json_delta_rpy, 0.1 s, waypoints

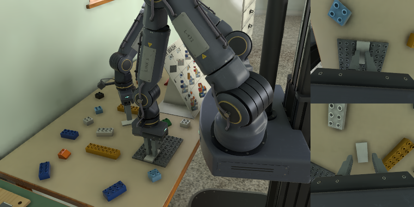R 473 -86 46, 0 0 -100, 42 -91 0, 48. L 334 116 24, 1 0 -100, 96 -28 0, 13. Base. Camera 141 846 639, 20 -85 -49, -98 -18 -7

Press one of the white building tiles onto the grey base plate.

{"right": {"position": {"x": 0.5, "y": 0.6, "z": 0.1}, "rotation": {"roll": -0.2, "pitch": 0.3, "yaw": 0.0}, "grip": 0.43}, "left": {"position": {"x": -0.2, "y": 0.4, "z": 2.4}, "rotation": {"roll": -0.1, "pitch": 0.2, "yaw": -0.5}}, "base": {"forward": -0.4, "left": -0.1, "turn_left": 0.0}}
